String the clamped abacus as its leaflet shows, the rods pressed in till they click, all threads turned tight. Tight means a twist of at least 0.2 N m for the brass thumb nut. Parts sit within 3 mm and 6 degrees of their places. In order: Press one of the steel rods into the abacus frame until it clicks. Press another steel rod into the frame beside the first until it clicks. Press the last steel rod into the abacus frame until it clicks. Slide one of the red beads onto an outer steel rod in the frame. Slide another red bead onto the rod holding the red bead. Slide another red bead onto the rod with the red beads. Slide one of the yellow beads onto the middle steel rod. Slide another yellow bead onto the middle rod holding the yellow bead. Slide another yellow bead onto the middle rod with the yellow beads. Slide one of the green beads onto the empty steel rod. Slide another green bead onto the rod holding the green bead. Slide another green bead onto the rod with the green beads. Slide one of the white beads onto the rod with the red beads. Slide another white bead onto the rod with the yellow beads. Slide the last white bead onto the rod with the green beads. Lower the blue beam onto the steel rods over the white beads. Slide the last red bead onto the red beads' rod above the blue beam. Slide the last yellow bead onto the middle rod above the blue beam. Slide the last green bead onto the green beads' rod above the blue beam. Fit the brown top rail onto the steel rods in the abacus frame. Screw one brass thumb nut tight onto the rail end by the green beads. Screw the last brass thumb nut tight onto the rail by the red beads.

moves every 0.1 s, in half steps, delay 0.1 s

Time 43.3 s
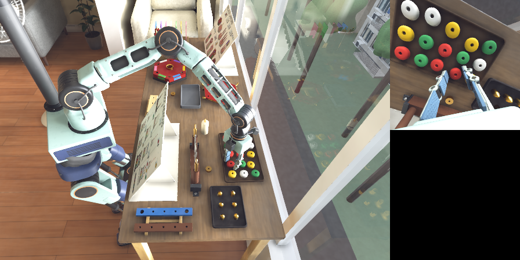C549 R544721396500600500564500423043e481607437

R500500500500500500476
R500500500
hold
hold
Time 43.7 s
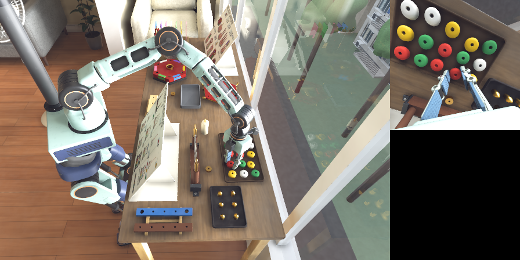C549 R544721396500600500564500423033e481607437

hold
hold
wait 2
R500484500
R498464500500498500500
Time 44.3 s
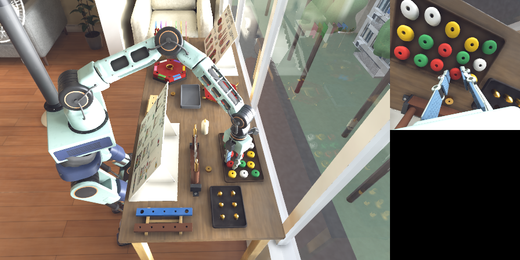C549 R544721396500600500564500423033e481606437

R494442501500486500500
R488428502500472500500
R478420504500466500500
R467420506500464502500e461436507
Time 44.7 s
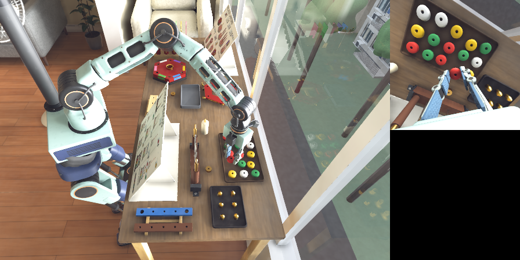C549 R542708397501600500574499433033e475594437

R457424508500464502500e455436510
R449430511500466502500e448434507
R443438512500466502500e444434504
R437442511500464502500e439434501
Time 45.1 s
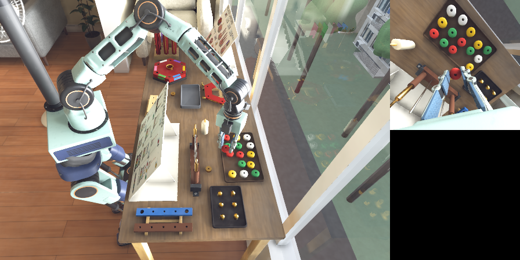C549 R532692399501600500589499455033e463579439

R433446512500466502500e435436497
R431450512500466502500e430440494
R427456515500466502500e425442489
R427462515500468502500e426448485
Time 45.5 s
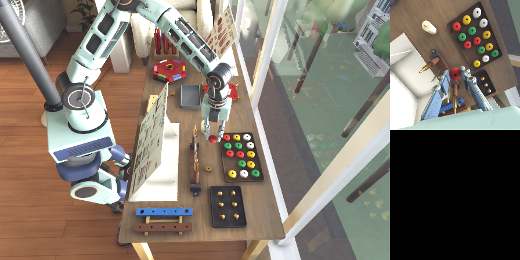C549 R519681401501600500597499478033e452568438

R439468511500472502500e436458485
R453478508500478502500e451470486
R472490505500486502500
R488496502
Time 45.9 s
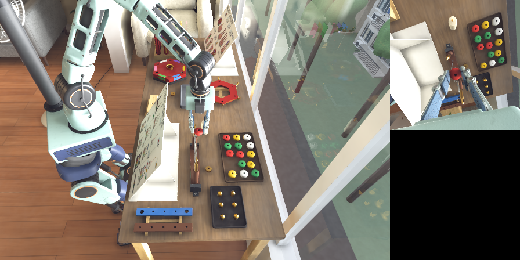C549 R504674404501600501600499500033e436558434

R496498501
hold
hold
hold
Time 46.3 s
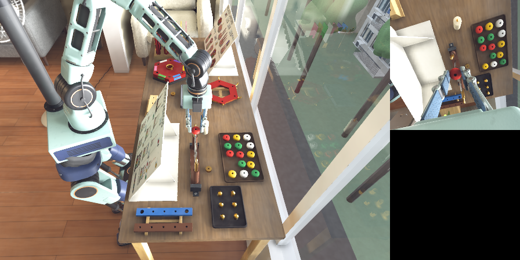C549 R503674404500600501600500501033e436558434

hold
R500512502
R500522502
R500524500
R498522500
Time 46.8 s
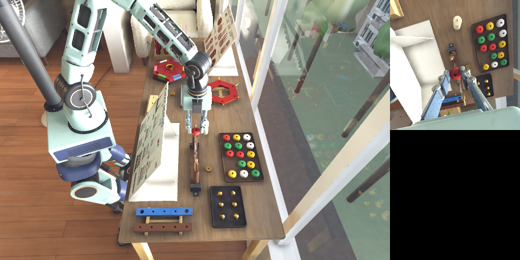C549 R504676405500600501600500501033e437559435

R498526500
R500534500
R500554500
R500572502e545528512
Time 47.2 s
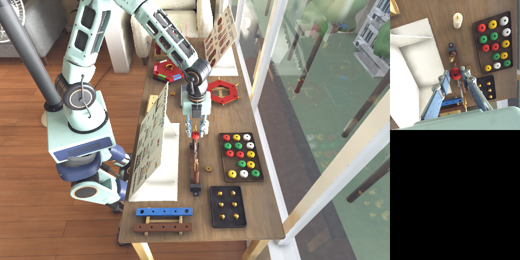C549 R504684405500600501600500501033e443562436

R500582502e551534511
R498584500e552536505
R498574500e544534498
R500560500e536528496
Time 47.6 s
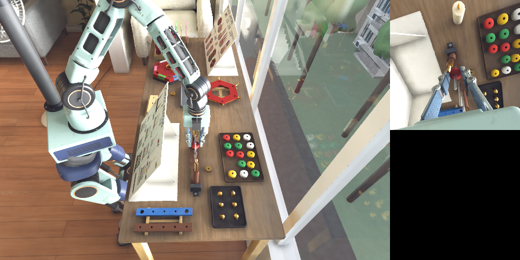C549 R504702405500600501600500501033e454570437

R498536500e522518496
R498514500500500500510
R500504500500500500509
hold
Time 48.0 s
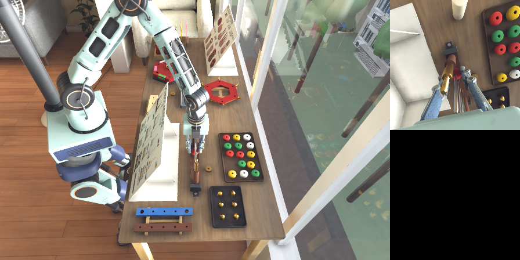C549 R503709405500600501600500501040e457572437

hold
hold
hold
R500482500
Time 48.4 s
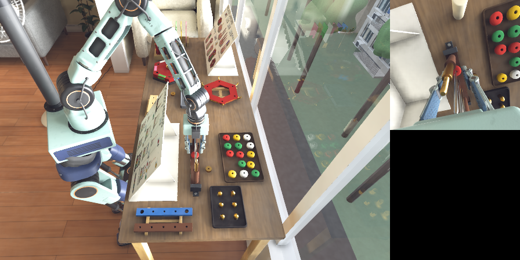C549 R504709405500600501600500501042e457572437

R500462500
R500434500
R500412502
R502398502e437458501
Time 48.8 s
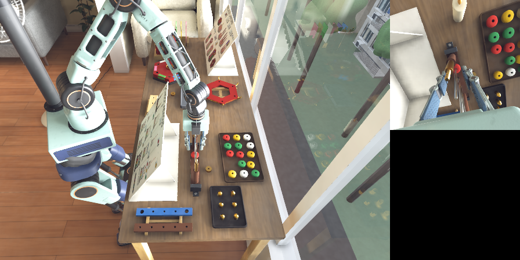C549 R504698405501600501600499501042e448565436

R502400502500498500500e443464498
R516414501500492500500
R533436502500484502500
R560478506498474502500
